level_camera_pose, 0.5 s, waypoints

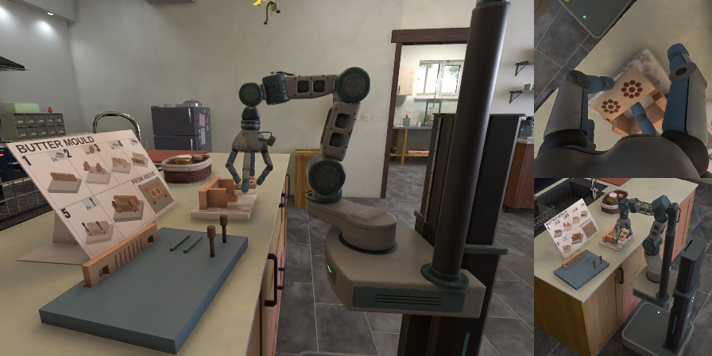R -58 214 845, -5 100 0, -100 -5 5, 47, tips 0 -32 156, 98 0 156, 0 33 157, -98 0 156. Base. Camera 323, 0 24 97, 100 0 0
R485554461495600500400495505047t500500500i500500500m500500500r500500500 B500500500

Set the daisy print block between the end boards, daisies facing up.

R487566467495600500400495506032t500519492m500469485
